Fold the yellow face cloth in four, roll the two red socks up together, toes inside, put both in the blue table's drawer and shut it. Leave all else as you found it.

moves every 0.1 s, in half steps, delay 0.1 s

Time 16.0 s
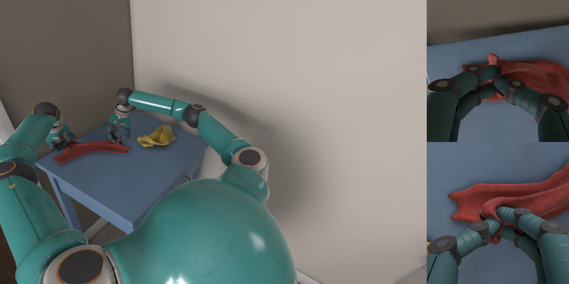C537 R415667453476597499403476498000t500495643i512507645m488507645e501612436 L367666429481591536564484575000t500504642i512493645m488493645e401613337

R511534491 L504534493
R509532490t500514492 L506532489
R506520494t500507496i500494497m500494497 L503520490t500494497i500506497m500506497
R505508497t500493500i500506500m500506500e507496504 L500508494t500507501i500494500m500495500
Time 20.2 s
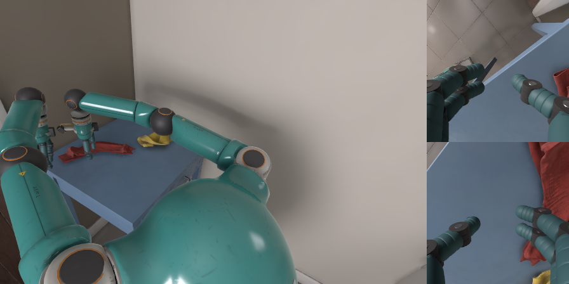C537 R403657423499600504465496594040t500471645i512528647m488528647e477605409 L375657400506598480472521594030t500524646i512477647m488477647e406605346

R501502504 B510486451
B512482440
B513480433
B513480429
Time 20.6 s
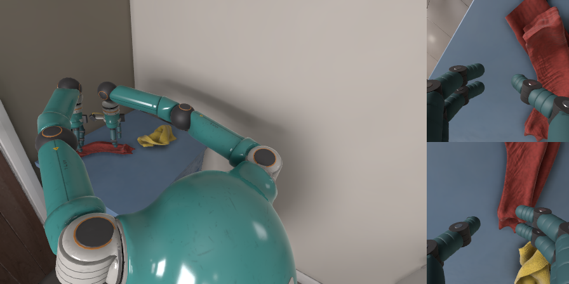C537 R422658446499600504479496598040t500471645i512528647m488528647e490605419 L391658428503598479486521597030t500524646i512477647m488477647e412605366

B513480429
B513480432
B512482439
B510485448
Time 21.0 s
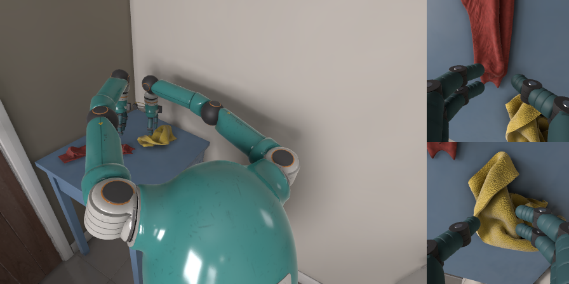C537 R455658474500600504500496600040t500471645i512528647m488528647e517605433 L421657462498598479506521598030t500524646i512477647m488477647e429605397

B507489460
B505493474
B502497488
hold
